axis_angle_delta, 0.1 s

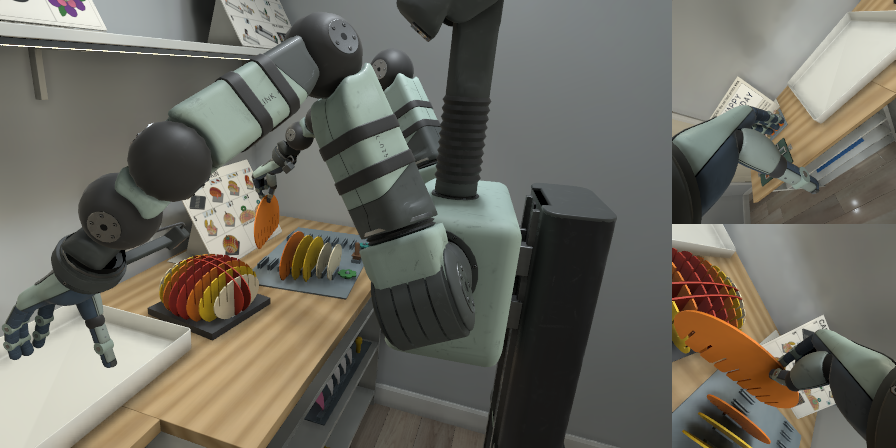R 541 -420 267, 0 -17 -99, 100 2 0, 0, tips 12 33 104, 14 44 105, 5 38 53, -8 36 47. L 440 349 298, 0 0 -100, -100 0 0, 81, tips 13 10 103, 18 -89 104, 3 -89 105, -11 -90 102. Base. Camera 49 712 607, 24 -92 -31, -96 -27 4

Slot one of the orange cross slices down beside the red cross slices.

right position: 0.8 0.2 0.1; rotation: 0.01 0.02 1.00 3.0; thumb: 0.1 0.9 -0.3; index: 0.1 -0.9 -0.3; middle: 0.0 0.0 0.0; ring: 0.0 0.0 0.0
left position: 0.0 0.1 0.0
base: 0.0 0.0 0.0
